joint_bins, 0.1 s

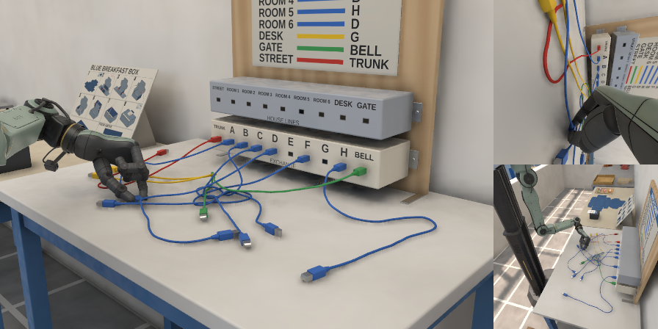R joints -24 -5 94 -62 -97 36, 422 -73 15, -35 -68 -64, 85 -52 8, 0, tips 18 43 148, 21 71 151, 8 53 81, -14 49 72. Torso joints 758. Base. Camera -422 -690 366, 88 38 -27, 39 -92 -2

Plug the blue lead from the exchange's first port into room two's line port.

127 129 128 128 127 128 0 128 128 128 128 128 128 128 128 127 128 128 127 128 128 128 128
